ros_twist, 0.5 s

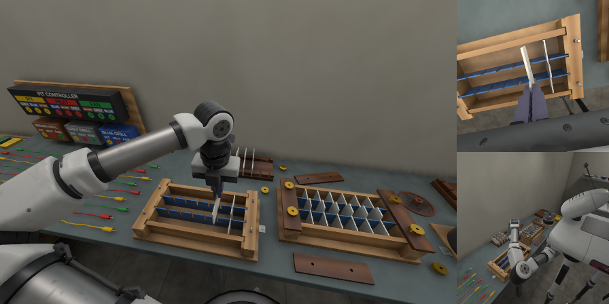R 549 103 1019, 0 0 -100, 2 -100 0, 2. Base. Camera 254 16 1410, 77 15 -63, 19 -98 0

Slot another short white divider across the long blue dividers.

twist: {linear: {x: 0.000, y: 0.000, z: -0.063}, angular: {x: 0.00, y: 0.00, z: 0.00}}
gripper: {position: 0.000}
cmd_vel: {linear: {x: 0.000, y: 0.000}, angular: {z: 0.000}}
